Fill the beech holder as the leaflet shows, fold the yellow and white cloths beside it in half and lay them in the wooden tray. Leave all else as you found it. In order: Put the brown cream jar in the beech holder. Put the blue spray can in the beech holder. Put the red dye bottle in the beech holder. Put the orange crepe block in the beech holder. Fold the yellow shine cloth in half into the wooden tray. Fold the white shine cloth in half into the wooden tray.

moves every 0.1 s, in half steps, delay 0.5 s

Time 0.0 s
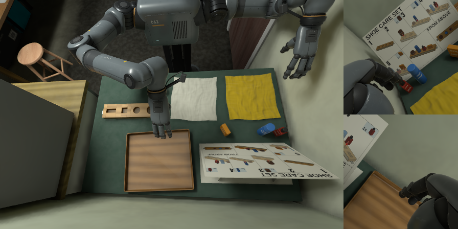C570 R477650295499600500498500400096t517487622i529606624m506607625r482607621e399616360 L595641347501600500502500600096t517513622i529394623m506393625r482393621e606654436

hold
B500500496
B499500487
B497500474
R497500500 B496500460
R494500500 L496498499 B495500448
R494500500 B494500439
B493500432
L497500500 B492500427
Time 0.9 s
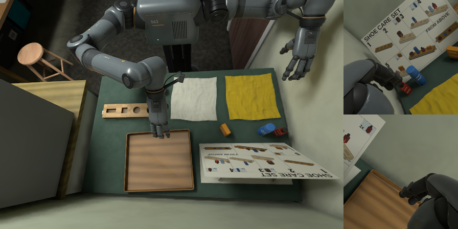C570 R475650295499600500496500400096t517487622i529606624m506607625r482607621e398616361 L593641345501600500505500600096t517513622i529394623m506393625r482393621e606654435

R499498501 B492501424
L499498501 B492501422
R499500501 B492501424
B492501428
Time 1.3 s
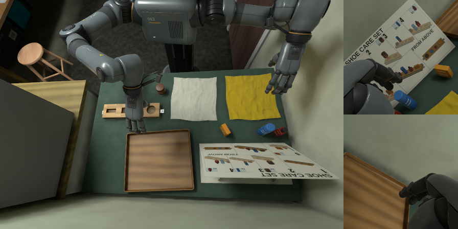C570 R450650300499600500480500402096t517487622i529606624m506607625r482607621e386616376 L575641331501600500520500598096t517513622i529394623m506393625r482393621e603654419

B493500434
B494500441
B495500451
R501500499 L503500500 B496500463
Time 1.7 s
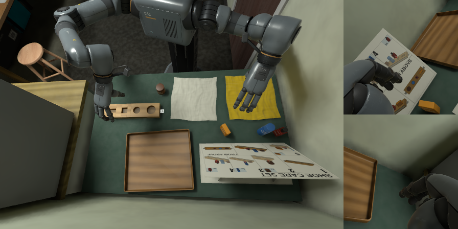C570 R418650314500600500459500409096t517487622i529606624m506607625r482607621e373616402 L547641316501600500542500591096t517513622i529394623m506393625r482393621e595654396

B498500475
R504498498 B499500489
R504500496 L504502498
R503500497
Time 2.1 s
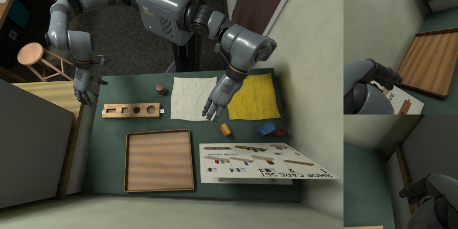C570 R395650332500600500442500419096t517487622i529606624m506607625r482607621e367616427 L521641308500600499559500581096t517513622i529394623m506393625r482393621e583654377

hold
hold
hold
hold
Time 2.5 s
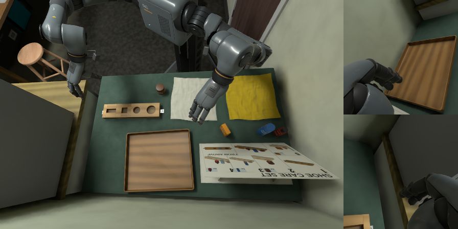C570 R388649338500600500437500423096t517487622i529606624m506607625r482607621e366616438 L512641307501600499564500577096t517513622i529394623m506393625r482393621e576654369

hold
R500498500 L500498500
R500492500e500492500 L500492500e500492500
R500482500e500482500 L500482500e500482500
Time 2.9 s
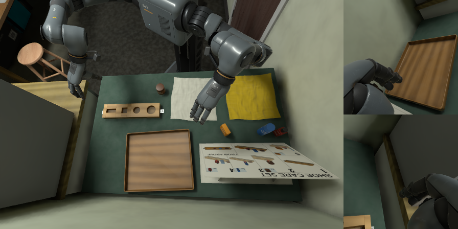C570 R388649338500600501437500422096t517487622i529606624m506607625r482607621e366616437 L513641307500600499563500577096t517513622i529394623m506393625r482393621e577654370

R500472500e500472500 L500472500e500472500
R501464501e500464500 L500462503e500464500
R501454501e500458500 L500454503e499456499
R499446501e501452499 L500446500e498450496
R499448501e500452500 L500448500e500450497
R500452500e500452500 L500452500e500452500
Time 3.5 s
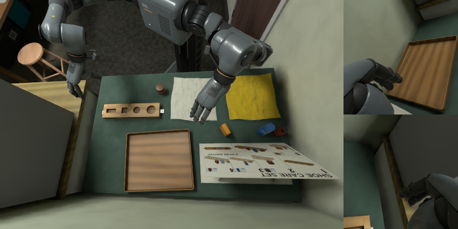C570 R388648337500600501437500422096t517487622i529606624m506607625r482607621e366614437 L513639307500600499563500577096t517513622i529394623m506393625r482393621e577652370

R500456500e500454500 L500456500e500456500
R500456500e500456500 L500456500e500456500
R500458500e500458500 L500458500e500458500
R500456500e500458500 L500456500e500456500
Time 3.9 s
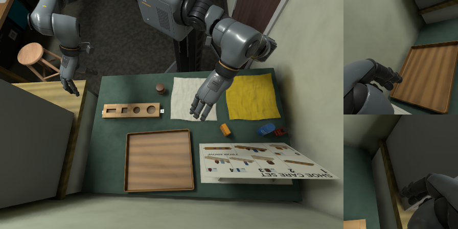C570 R388638338500600501437500422096t517487622i529606624m506607625r482607621e366605437 L513629307500600499564500577096t517513622i529394623m506393625r482393621e576643369

R500456500e500456500 L500456500e500456500
R500456500e500456500 L499456501e500456500
R500456500e500456500 L499458501e500458500
R500458500e500458500 L500458500e500458500
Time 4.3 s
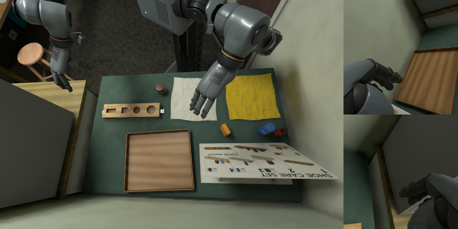C570 R388628338500600501437500422096t517487622i529606624m506607625r482607621e366595437 L513619307500600499564500577096t517513622i529394623m506393625r482393621e576633369

R500460500e500458500 L501460501e501460501
R500462500e500460500 L501460501e501460501
R499460501e500462500 L500460500e500460500
R499460501e499462501 L500460500e499460499
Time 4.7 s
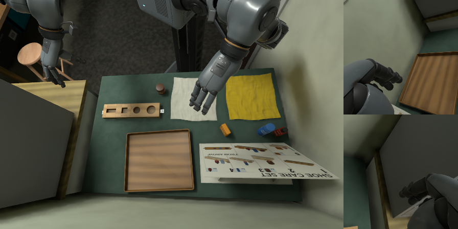C570 R388618337500600501437500422096t517487622i529606624m506607625r482607621e366586437 L513609307500600499563500577096t517513622i529394623m506393625r482393621e576624369

R500460500e500460500 L500460500e500460500
R501462501e500460500 L500462500e500462500
R501466501e500462500 L500466500e500464503
R500474500e497466500 L500474500e500470506
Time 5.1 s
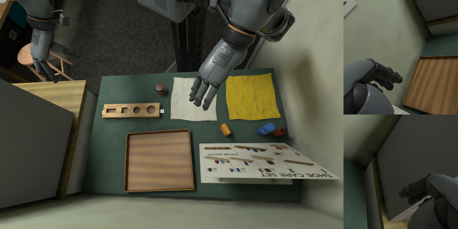C570 R388609337500600501437500422096t517487622i529606623m506607625r482607621e366577437 L513600307500600499564500577096t517513622i529394623m506393625r482393621e577615369

R500484500 L499484501e502480504
hold
L500500500
hold
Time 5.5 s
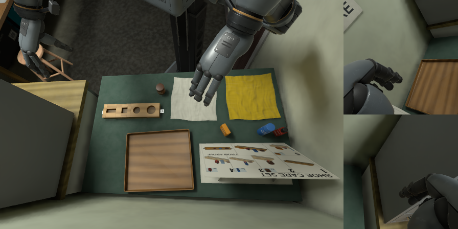C570 R388601338500600501437500422096t517487622i529606624m506607625r482607621e366568437 L513592307500600499564500577096t517513622i529394623m506393625r482393621e577606369

hold
hold
R489510512503510491500 L511510500500498500500t500496501i500504501m500504500r500505500
R477526522505522483500 L523524496500494500500t500491502i499509501m500510500r501510500
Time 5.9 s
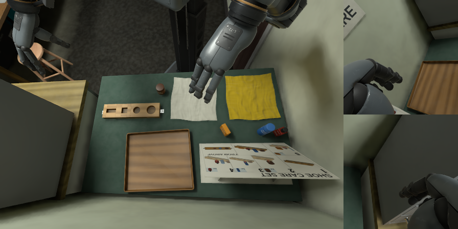C570 R388597338500600501437500422096t517487622i529606623m506607625r482607621e366564437 L513588307500600499563500577096t517513622i529394623m506393625r482393621e577602370

R464542535509534473500 L539542493500490500500t500490501i499512501m500512500r501512500
R459552547510544466500 L553558490500486500500t500488500i499512500m500512500r501512500
R455560557514554461500 L566572488500484500500t500489500i499511500m500512500r501512500
R454564564517562458500 L573580489500482500500t500489500i499510500m500511500r501510500
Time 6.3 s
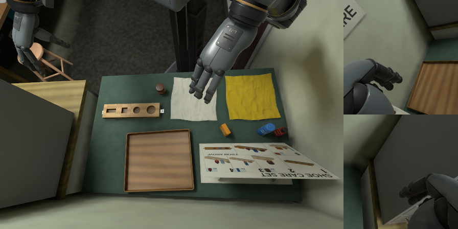C570 R388597338500600501437500422096t517487622i529606623m506607625r482607621e366564437 L513588307500600499564500577096t517513622i529394623m506393625r482393621e577602370

R456564568520564458500 L575582488499480499500t500489500i500505500m500504500
R461564568521564460500 L575582488499480499500t500498500i500501500m500501500r500501500
R466564569523566461500 L576582486500482500500t500495500i500504500m500502500r500501500
R471564569523566464500 L576582486501482499500t501484498i499511499m500507499e498526552
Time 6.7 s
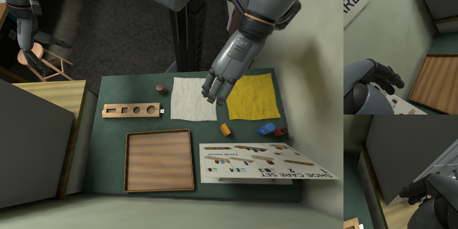C570 R382605345519598503422517440096t517487622i529606623m506607625r482607621e362569442 L521597305500600499558500581078t517501624i528408625m506406625r483407621e578609376

R480562566524564465500 L576582486500480497500t500498500i500501500m500501500e497520547
R487564564527564465500 L576582486499480499500t499505500m500499500e494520541
R494566562529566466500 L575584488500482500500
R502568557529566466500 L575584488500482500500i500498500
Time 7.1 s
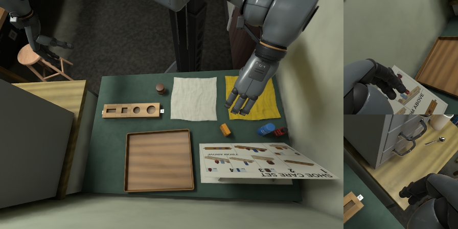C570 R375619359549587499414549484096t517487622i529606623m506607625r482607621e358577451 L537615302500600499546501589057t517489624i527416625m506415625r484416621e579620389

R512570549527564465500 L576582486499480499500t500502500
R521574542527564465500 L574582485499480499500
R535578530527564465500 L573580486499482499500
R547582520526564464500 L573580486499482499500
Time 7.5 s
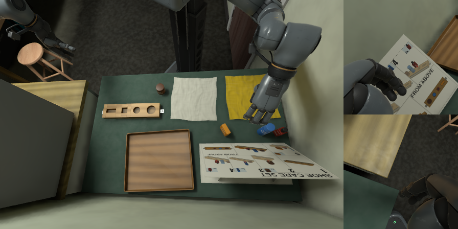C570 R371632373567572484435568534096t517487622i529606623m506607625r482607621e355585462 L553632298500600499533501594050t517485623i527420625m506417624r484417621e578625399

R564584505523566464500 L569576488500482500500
R578584493521566462500 L560568488500484500500
R590582477518566460500 L545550490499488499500
R598578466516566463500 L528530493499492499500
